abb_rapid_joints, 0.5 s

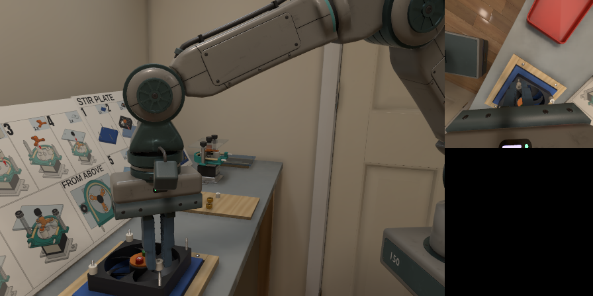R joints -21 40 -13 76 9 65 80, 647 132 85, -1 -1 -100, 96 29 -1, 11. Torso joints 405. Base. Camera 609 585 341, -10 -97 -22, -100 10 2
MoveAbsJ [-20.7,40.1,-13.1,75.9,8.9,65.3,80.1], vmax, fine, tool0;
g_MoveTo 10.7;
Set_torso [405.2];
Set_base [0.0,0.0,0.0];

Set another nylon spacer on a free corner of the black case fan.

MoveAbsJ [-20.7,41.4,-12.8,77.5,9.2,62.5,80.0], vmax, fine, tool0;
g_MoveTo 0.2;
